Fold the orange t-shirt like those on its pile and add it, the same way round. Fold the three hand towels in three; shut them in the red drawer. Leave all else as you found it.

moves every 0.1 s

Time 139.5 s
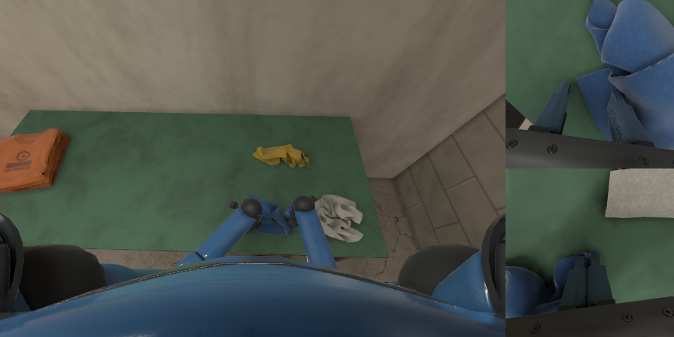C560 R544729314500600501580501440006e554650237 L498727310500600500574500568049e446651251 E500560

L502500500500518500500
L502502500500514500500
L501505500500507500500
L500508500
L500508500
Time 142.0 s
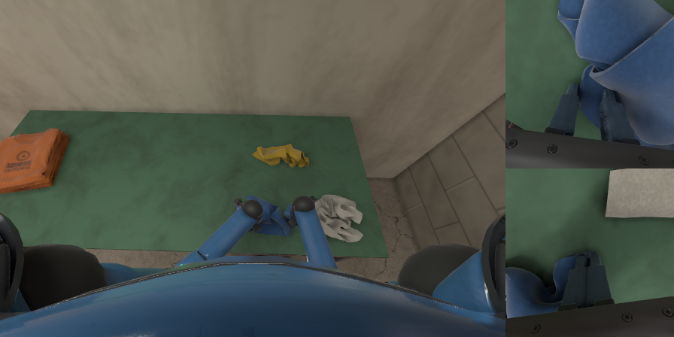C560 R544729314500600501580501441004e554650237 L499729310501600501586499551030e447651252 E500560

L498503499499500501490
hold
hold
L498503498499499501504
L498503498499499501493
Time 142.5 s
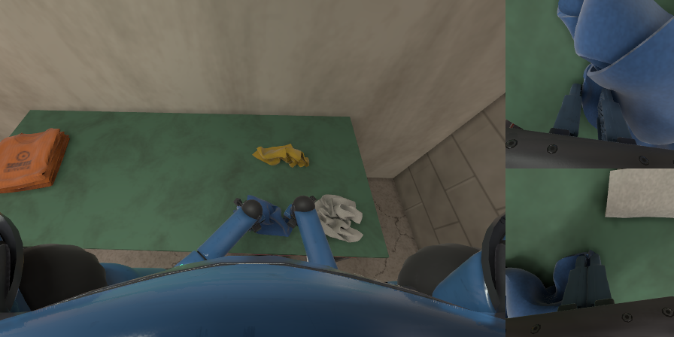C560 R543729314500600501580501441004e554650237 L498729310500600501586499551024e447651252 E500560

L499503498499500501490
L499503499499500500490
hold
hold
hold
L498504498499500501493
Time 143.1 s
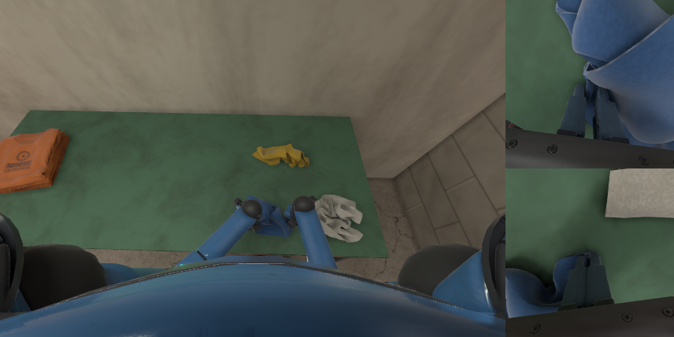C560 R543729314500600501580501441004e554650237 L499729310501600501586499551015e447651252 E500560

L499504498499500501492
L499503498499500501492
hold
hold
hold
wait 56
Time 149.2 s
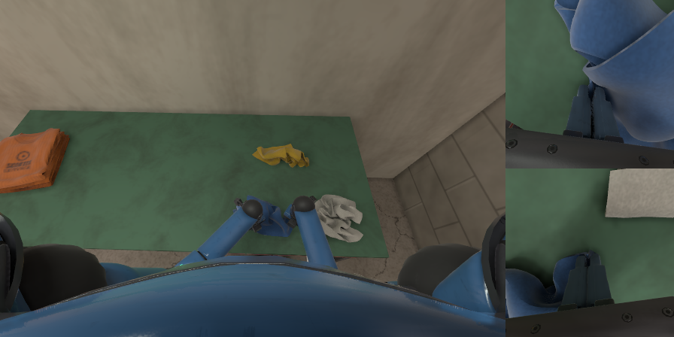C560 R544729314500600501580500441004e554650237 L499729310500600501586499551007e447651252 E500560

R501495501500505501500 L498498498499496500500
R501490501500509501500 L498492499500492500500
R501486500501510501500 L498487501500491499500
R500485500501510500500 L499484502501491499500
R500484500500510501500 L499483503501491499500
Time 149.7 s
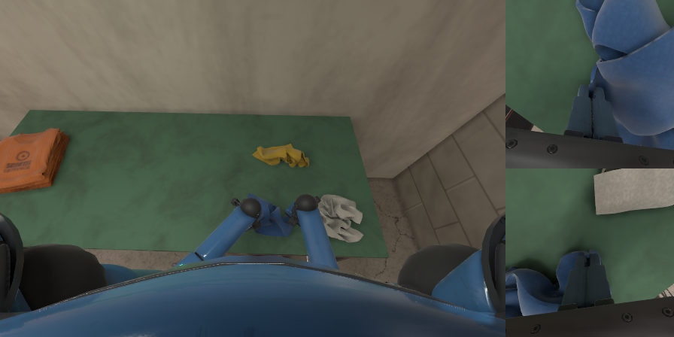C560 R544724314499600502571502430004e554650235 L498724311501600501579498561006e446651250 E500560

R500484500500510501500 L499483504500491499500
R501483501500510501500 L498482505500491499500
R501482501501510501500 L498481505501492499500
R500481502503510501500 L498480505503492498500
R499480503506510502500 L498479506505492497500
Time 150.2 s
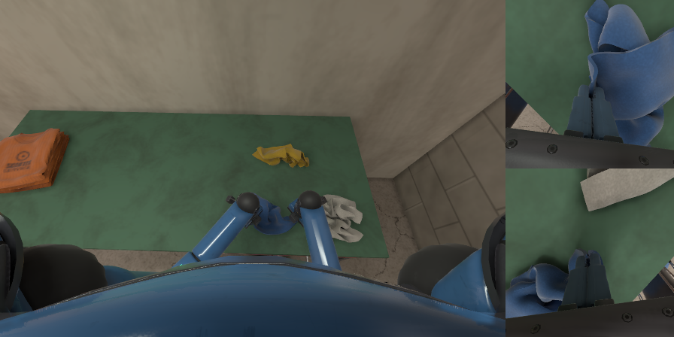C560 R544714315497600505556505418004e554649232 L497714313504600504568494573006e444651249 E500560

R499478504507510502500 L498478508507493497500
R500477506507511502500 L498477510507493497500
R500476509507511502500 L498476512506492496500
R500476511507511502500 L497475514506492496500
R499475513507511502500 L497474515507492497500
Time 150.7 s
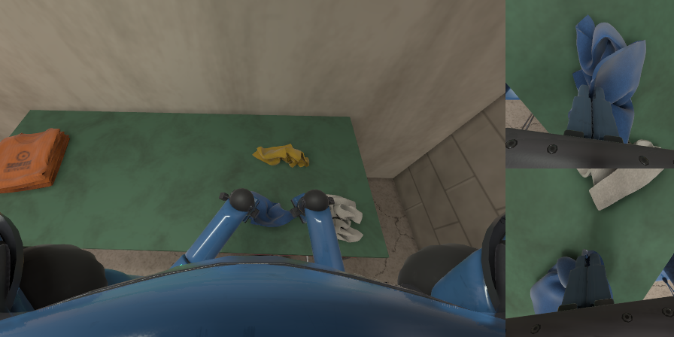C560 R544701319496598519538519410004e555648229 L496701319509598517556480581006e442651246 E500560

R499473515508511503500 L497473516507493497500
R499472517508510503500 L496472517506493496500
R499471517507510502500 L495471519506492496500
R499470519507511502500 L496470520507492496500
R499469520507511502500 L496469521507492497500
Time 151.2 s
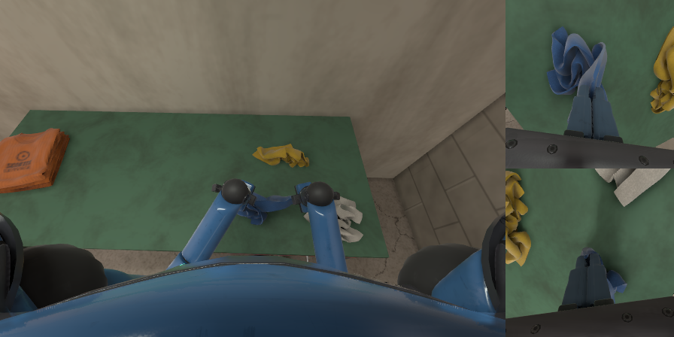C560 R543686328497594533519533407004e555649231 L494685329513594531542467585006e443651247 E500560

R499468522507511502500 L496468523507493497500
R499467523507511502500 L495467524507493496500
R498465524508510502500 L495466524506492496500
R498467522507510502500 L495468523506493497500
R499479513504506502500 L497480515504496498500
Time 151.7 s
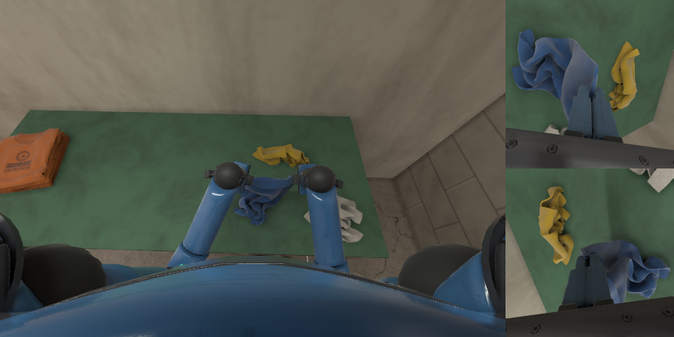C560 R543667340501589546499546411004e553650242 L491667342514589544527454585006e447651254 E500560

R500493505502502501500 L499493505
hold
hold
hold
hold
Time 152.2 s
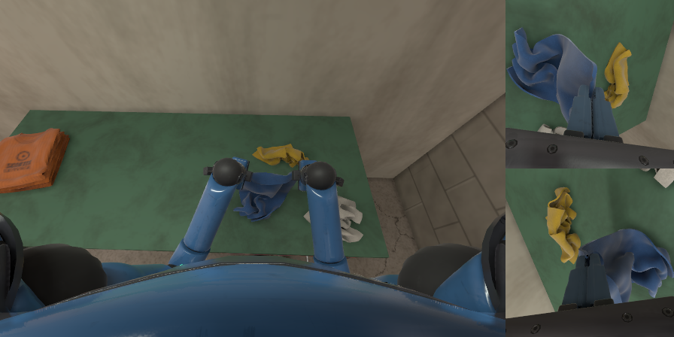C560 R543666341501588547497547412004e553650244 L491665343514588545526453584006e448650255 E500560

hold
R500500500
hold
hold
hold
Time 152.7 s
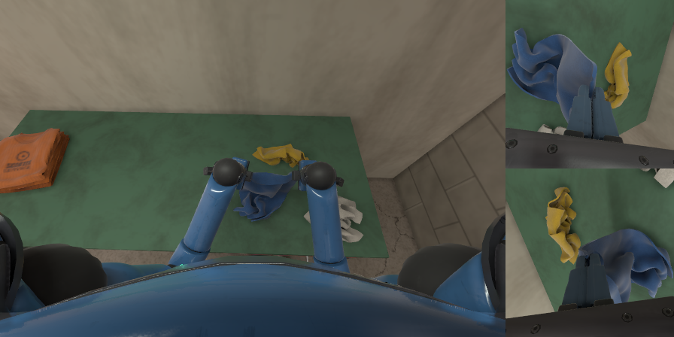C560 R543666341501588547497547412004e553650243 L491666343514588545526453584006e448650255 E500560

hold
hold
R499486505504500500500 L497486505504499499500
R497472511507500500500 L495473511507498498500
R496467513508499500500 L494467513508498498500
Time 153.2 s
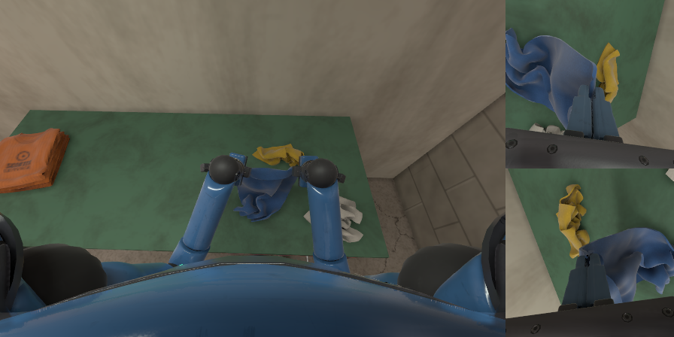C560 R542658344501585553497553415004e553651246 L490658346515585551523447581006e448650256 E500560

R497468513509499500500 L493467513509498498500
R497468513509499500500 L494467513509498498500
R497467513509499500500 L494468513509498499500
R497467513509499500500 L494468513508498499500
R497468513509499500500 L494468513508498498500
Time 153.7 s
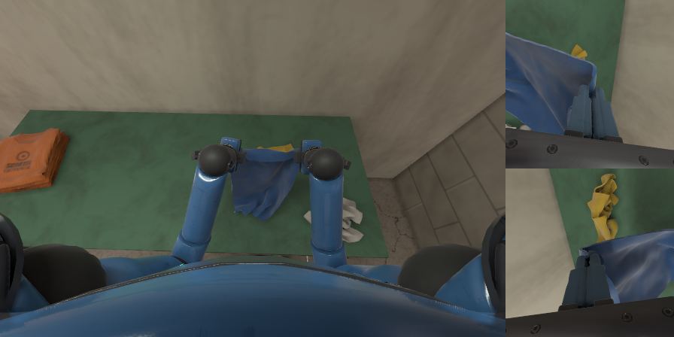C560 R540640351500575566499566425003e551651254 L486640353515575564519434573006e451650261 E500560

R497468513509499500500 L494468512509498498500
R497468512509499500500 L493468512509498498500
R497467512509499500500 L493467513509499498500
R497467513509499501500 L494467513509499498500
R496468513509499501500 L494468512509498498500
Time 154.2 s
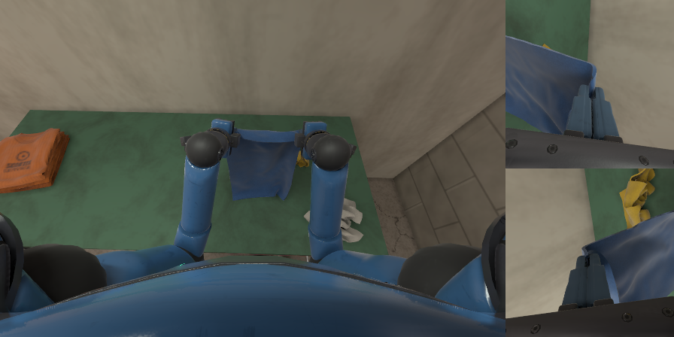C560 R539623358498563577500577437003e549649264 L483622360516563576514422561006e453648269 E500560

R497468513510499500500 L494468512508498498500
R497467513510499500500 L494467513508498498500
R497467512509499500500 L494467513509498498500
R497468512509499500500 L494468513509498498500
R497470512508499500500 L494470511508498498500
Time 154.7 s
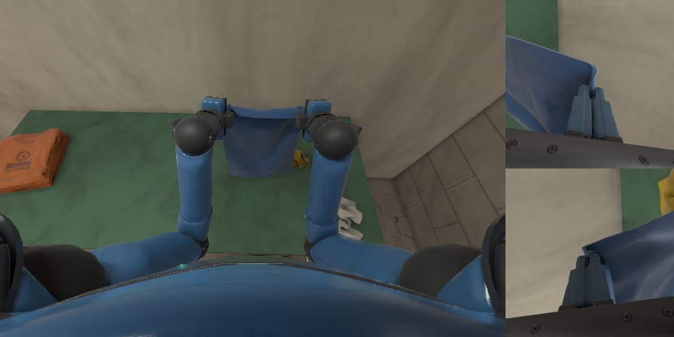C560 R537605365497549587501587451003e547646275 L480605367516549586509413549006e456645278 E500560

R498481507505500500500 L496481507505499499500
hold
R500499499501500500500
hold
hold
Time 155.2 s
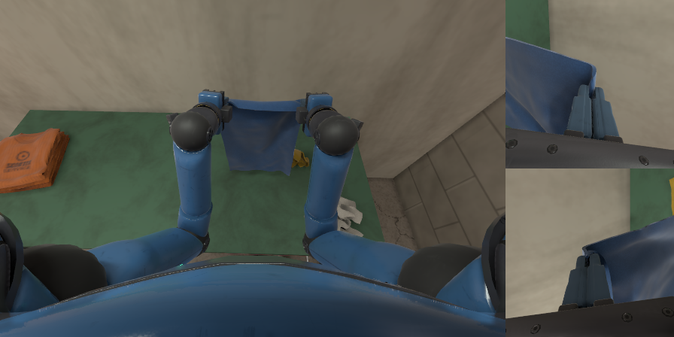C560 R537602367497547588502588453003e546645279 L479602368515547587508412546006e456644281 E500560

hold
hold
hold
hold
hold
